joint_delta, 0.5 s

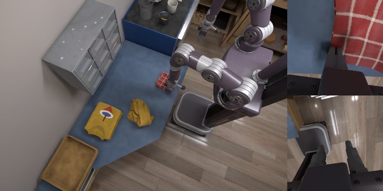R joints 30 36 32 112 -27 0 -3, 314 -336 923, 1 0 -100, 0 -100 0, 44. L joints -12 81 1 105 -1 -7 5, 374 122 776, -1 0 -100, -12 -99 0, 3. Torso joints 839. Base. Camera 369 620 1957, 14 -30 -94, -91 -42 0

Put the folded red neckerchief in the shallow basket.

L497451501537502512502507
